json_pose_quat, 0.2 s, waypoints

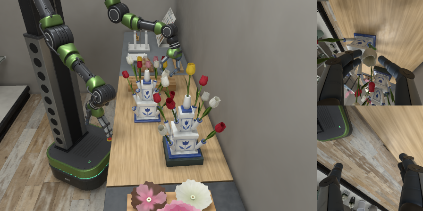R 477 -358 90, -1 1 -100, 99 -14 -1, 126, tips 0 -75 146, 12 74 147, -12 74 147. L 640 112 214, -16 -45 -88, 88 34 -33, 38, tips 0 27 146, 12 -27 147, -12 -28 147. Base. Camera 1113 -1084 873, -33 75 -57, 91 41 2
{"right": {"position": [0.477, -0.358, 0.090], "rotation": [0.007, -0.753, -0.658, 0.001], "gripper": 0.126, "thumb": [0.000, -0.075, 0.146], "index": [0.012, 0.074, 0.147], "middle": [-0.012, 0.074, 0.147]}, "left": {"position": [0.640, 0.112, 0.214], "rotation": [0.057, 0.525, 0.815, -0.238], "gripper": 0.038, "thumb": [0.000, 0.027, 0.146], "index": [0.012, -0.027, 0.147], "middle": [-0.012, -0.028, 0.147]}, "base": [0.000, 0.000, 0.000]}

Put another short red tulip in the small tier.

{"left": {"rotation": [0.054, 0.524, 0.816, -0.239], "gripper": 0.042, "thumb": [0.000, 0.030, 0.146], "index": [0.012, -0.029, 0.147], "middle": [-0.012, -0.030, 0.147]}, "base": [-0.001, 0.000, 0.000]}
